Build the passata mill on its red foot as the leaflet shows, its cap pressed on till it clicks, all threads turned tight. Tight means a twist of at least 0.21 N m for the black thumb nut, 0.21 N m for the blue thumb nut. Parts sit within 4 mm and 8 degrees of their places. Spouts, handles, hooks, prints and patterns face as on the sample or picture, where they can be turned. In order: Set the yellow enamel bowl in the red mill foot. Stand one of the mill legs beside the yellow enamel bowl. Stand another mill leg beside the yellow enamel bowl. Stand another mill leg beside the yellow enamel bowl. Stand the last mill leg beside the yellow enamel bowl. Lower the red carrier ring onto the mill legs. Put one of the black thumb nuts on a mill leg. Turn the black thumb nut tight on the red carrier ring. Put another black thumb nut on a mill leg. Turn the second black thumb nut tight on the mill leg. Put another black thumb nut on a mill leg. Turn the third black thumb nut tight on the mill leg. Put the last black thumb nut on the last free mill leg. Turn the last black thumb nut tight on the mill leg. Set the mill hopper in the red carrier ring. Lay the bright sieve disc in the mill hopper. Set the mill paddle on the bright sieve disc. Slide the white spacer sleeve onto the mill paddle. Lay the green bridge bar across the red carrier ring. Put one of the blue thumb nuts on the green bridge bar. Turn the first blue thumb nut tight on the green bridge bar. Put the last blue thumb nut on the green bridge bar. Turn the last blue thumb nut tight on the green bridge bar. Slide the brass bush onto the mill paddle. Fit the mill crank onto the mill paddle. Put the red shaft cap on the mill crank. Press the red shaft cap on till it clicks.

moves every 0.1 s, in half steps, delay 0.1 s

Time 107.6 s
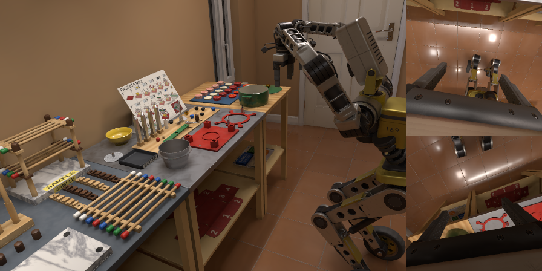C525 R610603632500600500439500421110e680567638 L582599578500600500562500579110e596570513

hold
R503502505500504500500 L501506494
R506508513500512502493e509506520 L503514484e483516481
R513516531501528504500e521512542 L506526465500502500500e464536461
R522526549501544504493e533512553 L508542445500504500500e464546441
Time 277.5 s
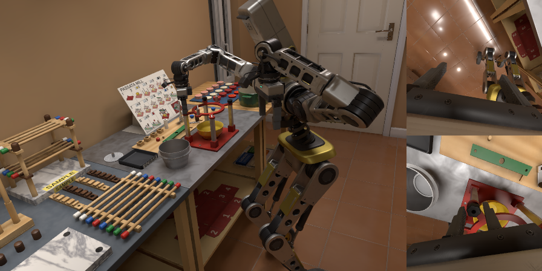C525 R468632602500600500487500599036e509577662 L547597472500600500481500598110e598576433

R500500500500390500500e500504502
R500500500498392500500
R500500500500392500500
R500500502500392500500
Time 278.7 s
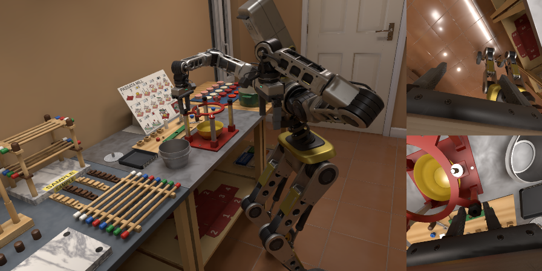C525 R468631602500600500451500413036e508581662 L547597472500600500481500598110e598576433

R500500500500392500500e500500500
R500500500500398500500
R500500500500406500500
R500502502500432498500
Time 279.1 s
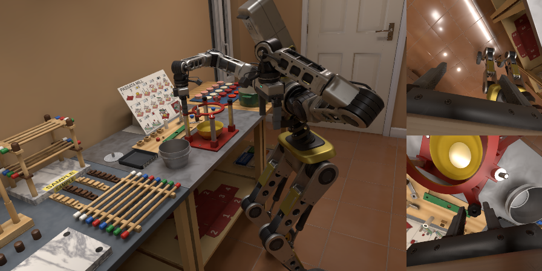C525 R468631602500600500529500404036e508582662 L547597472500600500481500598110e598576433

R500500500500470500500
hold
R500500500500500500500
hold
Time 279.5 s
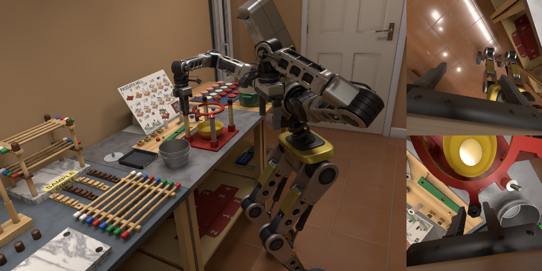C525 R468631602500600500549500413036e508583662 L547597472500600500481500598110e598576433

hold
R500500500500500500476
hold
hold
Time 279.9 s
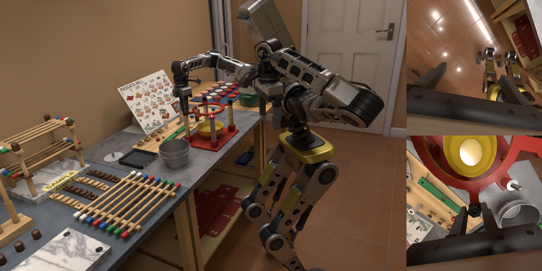C525 R468632602500600500549500413025e508583662 L547597472500600500481500598110e598576433

hold
R500500500500522500500
R500500500500564500500e500494498
R500500500500594500500
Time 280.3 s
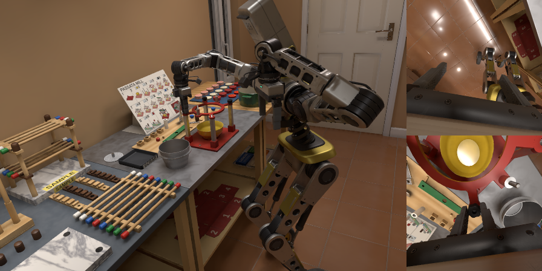C525 R468632602500600500543500410025e508583662 L547597472500600500481500598110e598576433

R500500500500604500500
R500500500500608500500e502490498
R500500500500610500500
R500500502500608500500
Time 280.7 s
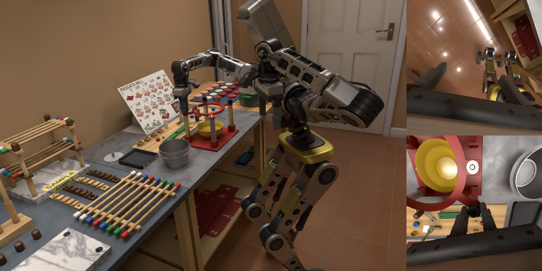C525 R468632602500600500469500405025e508582662 L547597472500600500481500598110e598576433

R500500502500608500500
R502500502500610500500e502490498
R502500502500610500500
R502500502500608500500
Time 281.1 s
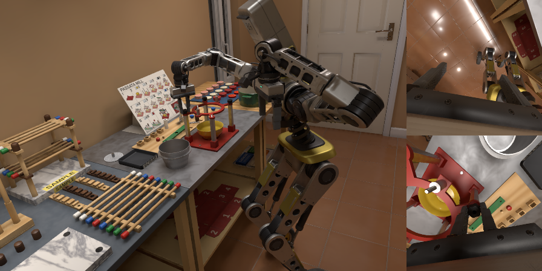C525 R468632602500600500409500460025e508580662 L547597472500600500481500598110e598576433

R502500502500608498500
R502500502500610498500e502490498
R502500502500610500500
R502500502500608498500
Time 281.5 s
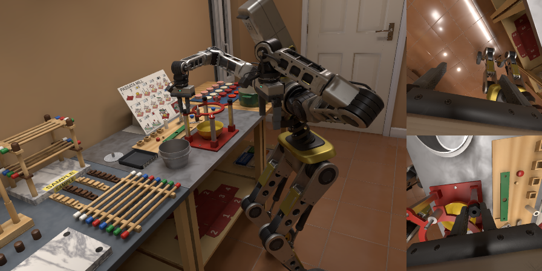C525 R468632602499600499413500550025e509579662 L547597472500600500481500598110e598576433

R502500502500608498500
R502500502500610498500e503486496
R504500503500610498500
R504500501500610498500
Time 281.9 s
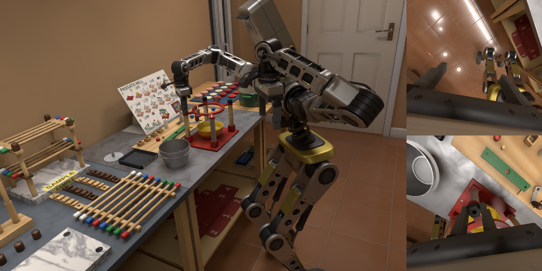C525 R468632602499600500479500598025e509577662 L547597472500600500481500598110e598576433

R504500501500608498500
R504500501500606500500e502492498
R502500500500604500500
R502500500500580498500
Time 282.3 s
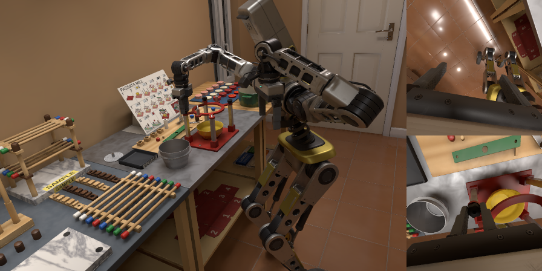C525 R468632602499600500556500583025e510576662 L547597472500600500481500598110e598576433

R502500500500540498500
R502500500500514500500
hold
hold
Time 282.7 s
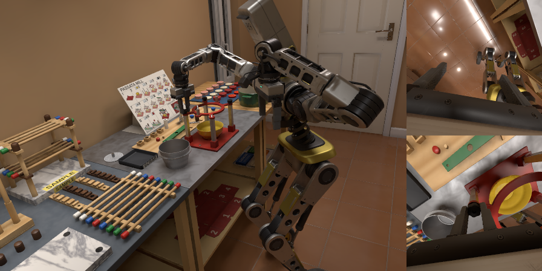C525 R468632602500600500575500566025e510575661 L547597472500600500481500598110e598576433

R502500500500502500510
hold
R500500500500502500500
hold
hold
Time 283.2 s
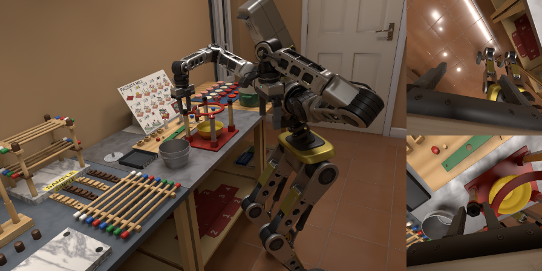C525 R468632602500600500576500565035e510575661 L547597472500600500481500598110e598576433

hold
R500488500
R500472502
R501460506
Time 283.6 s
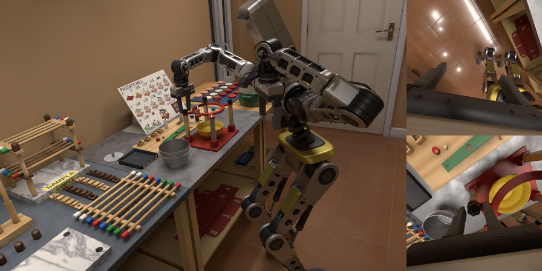C525 R468630602500600500576500565035e510575661 L547597472500600500481500598110e598576433

R501460516500498500500e515486507
R502478545500496500500
R505498574500496500500
R506516592500496500500
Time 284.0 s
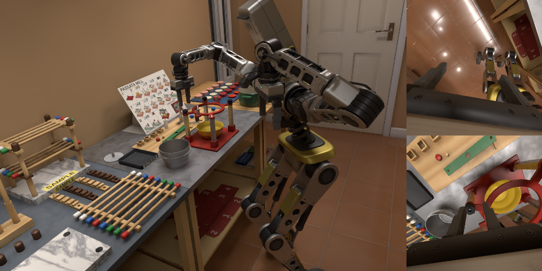C525 R469623609499600500575500566035e513574664 L547597472500600500481500598110e598576433

R506526601500496500503
R506530601500496498500
R506532601500496498500
R504532600502496500500
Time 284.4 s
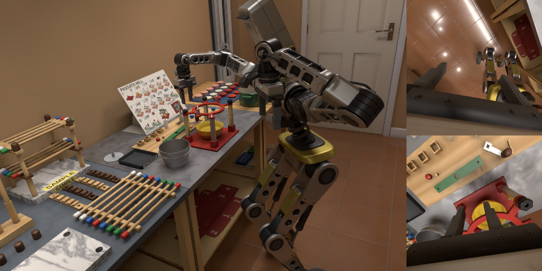C525 R470629631500600500573500568038e524586675 L547597472500600500481500598110e598576433

R506532601502496500500
R506532601502496500500
R504530600502496500500
R504530600500496500500
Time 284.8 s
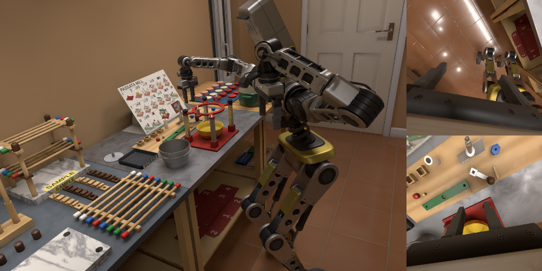C525 R471636654500600500571500571038e534598681 L547597472500600500481500598110e598576433

R506530601500496500500
R506532601502496500500
R504530600502496500500
R504530600500496500500
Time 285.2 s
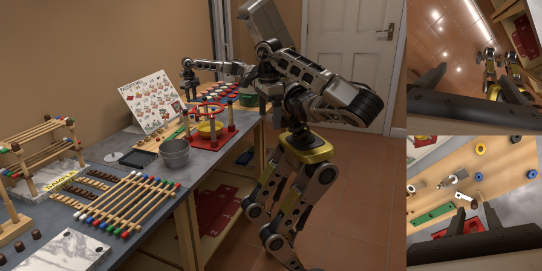C525 R472642674500600500569500572038e542604683 L547597472500600500481500598110e598576433

R504530600500496500500e506512499
R504530600502496500500
R502532600502494502500
R503534598
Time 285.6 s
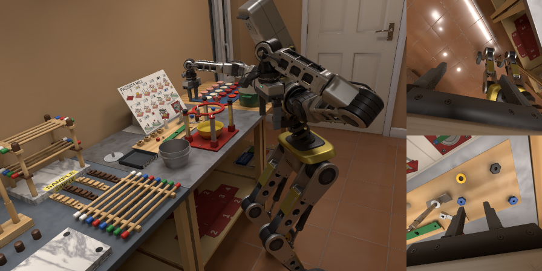C525 R473649696500600499567500574038e543606683 L547597472500600500481500598110e598576433

R504538592502496500500
R501546573502496500500
R499548551502496500500
R497542526
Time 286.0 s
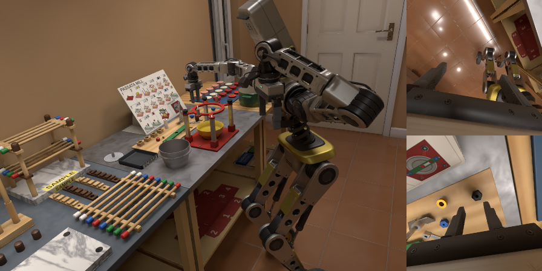C525 R475660717500600499564500577038e538602682 L547597472500600500481500598110e598576433

R497532508
R498518500
hold
hold
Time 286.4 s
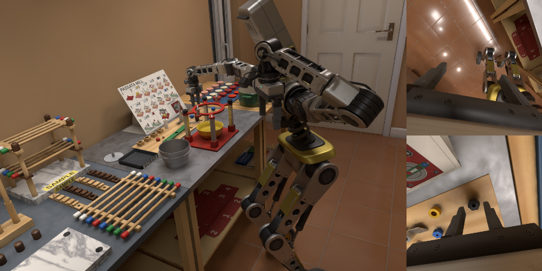C525 R474666719500600500563500577038e534600681 L547597472500600500481500598110e598576433

hold
hold
R500512500
R500524500
R500528500
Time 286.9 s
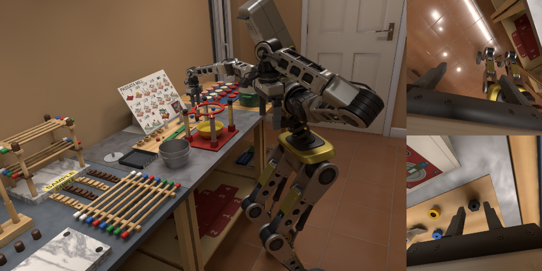C525 R474667719500600500563500577038e534600681 L547597472500600500481500598110e598576433

R500524500500500502500
R500516500
R500508500
hold
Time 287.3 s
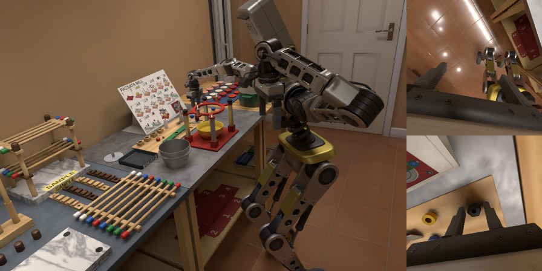C525 R474672719499600500563500577038e533600681 L547597472500600500481500598110e598576433

hold
R500500500500500500462
hold
hold
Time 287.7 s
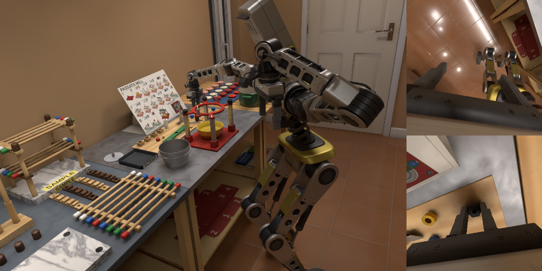C525 R474672719499600500563500577026e533600681 L547597472500600500481500598110e598576433

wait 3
R500486500500498500500
R500470498500492500500
R499454482500472500500
R497444463500452500500
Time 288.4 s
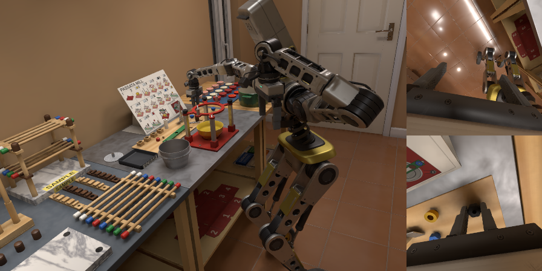C525 R474669719499600500561500579026e534601681 L547597472500600500481500598110e598576433

R493440438500438500500
R493442415500428498500e527504507 Le500500500
R493446405500426498500e519498506
R491450403498428498500e508500501
